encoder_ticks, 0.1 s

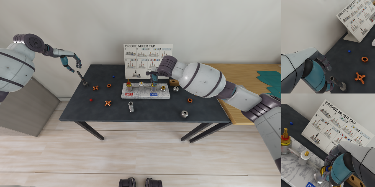R joints 83 42 -67 114 37 -79 59, 720 -93 897, 0 0 -100, 99 11 0, 19, tips 23 37 153, 34 74 154, 9 79 154. L joints 65 59 -24 88 71 -71 -10, 784 502 975, 0 0 -100, -93 36 0, 34, tips 21 -31 153, 34 -85 155, 9 -85 154. Torso joints 456. Base. Head 1 52. Camera 203 1 1407, 62 1 -78, 2 -100 0
2988,2529,1285,3340,2465,1148,2720,19,23,37,153,34,74,154,9,79,154,2791,2714,1775,3047,2853,1237,1929,34,21,-31,153,34,-85,155,9,-85,154,456,0,0,2048,2059,2635

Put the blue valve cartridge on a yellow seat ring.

2977,2459,1289,3328,2371,934,2969,4,24,66,143,32,63,150,8,64,149,2790,2714,1775,3048,2852,1238,1930,34,22,-31,153,33,-85,155,9,-85,154,457,0,0,2048,2059,2635
